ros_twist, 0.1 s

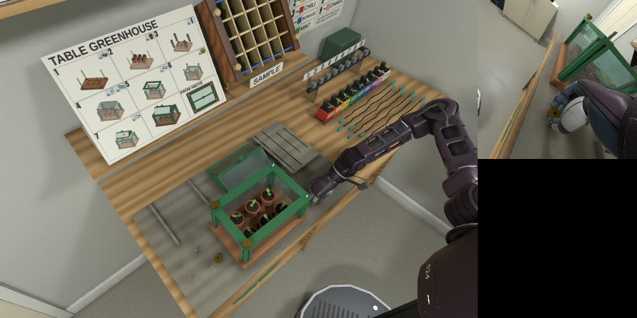R 370 -266 33, 0 0 -100, 71 71 0, 17, tips 12 23 104, 20 53 105, 5 54 106, -8 33 52, -18 33 46. Base. Camera 470 301 926, 20 -57 -80, -94 -35 2

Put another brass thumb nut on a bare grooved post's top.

twist: {linear: {x: -0.001, y: 0.002, z: 0.162}, angular: {x: 0.00, y: 0.00, z: 0.00}}
gripper: {position: 0.002}
thumb: {thumb_x: 0.000, thumb_y: 0.000, thumb_z: 0.000}
index: {index_x: 0.000, index_y: 0.000, index_z: 0.000}
middle: {middle_x: 0.000, middle_y: 0.000, middle_z: 0.000}
ring: {ring_x: 0.000, ring_y: 0.000, ring_z: 0.000}
little: {little_x: 0.000, little_y: 0.000, little_z: 0.000}
cmd_vel: {linear: {x: 0.000, y: 0.000}, angular: {z: 0.00}}
